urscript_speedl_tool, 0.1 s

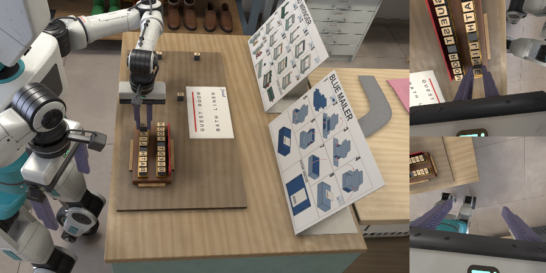R -211 716 420, 0 100 0, -25 0 -97, 128. L -101 931 811, 0 100 3, -100 0 -8, 21. Base. Camera 1893, 8 76 64, 100 -10 0

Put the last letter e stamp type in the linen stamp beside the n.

speedl(in_tool([0.000, 0.000, 0.000, 0.00, 0.00, 0.00]), a=5) # right
rq_move(0) # right
speedl(in_tool([0.007, -0.001, 0.047, 0.01, 0.07, 0.01]), a=5) # left
rq_move(221) # left
set_base([0.000, 0.000, 0.00])
